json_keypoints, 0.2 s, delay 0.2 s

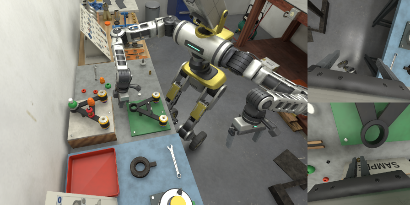R 493 -145 56, 17 -6 -98, 36 93 0, 11. L 303 434 208, 13 22 -97, 87 -50 0, 110. Base. Camera 793 411 836, -45 -44 -78, -73 68 3
{"right": {"points": [473.6, -137.5, 174.2, 487.8, -159.7, 56.1, 499.1, -130.6, 56.1]}, "left": {"points": [287.7, 407.4, 323.9, 359.3, 401.4, 207.9, 246.7, 466.5, 208.0]}, "base": [0.0, 0.0, 0.000]}

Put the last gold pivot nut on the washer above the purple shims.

{"right": {"points": [402.8, -110.1, 231.9, 422.5, -122.7, 113.8, 424.5, -102.8, 113.7]}, "left": {"points": [287.4, 407.4, 324.0, 359.1, 401.5, 208.0, 246.5, 466.5, 208.0]}, "base": [-0.2, 0.0, 0.000]}
